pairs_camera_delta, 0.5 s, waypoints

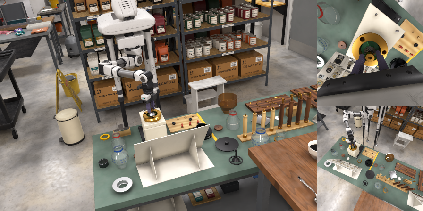R -48 23 1787, 12 86 49, 53 -47 70, 34. Base. Camera 1117, -12 -87 -48

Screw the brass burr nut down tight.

position x=+0 y=+0 z=+0 rotation rx=-8.1 ry=-59.0 rz=-33.5 | base forward=+0 left=+0 turn_left=+0.0
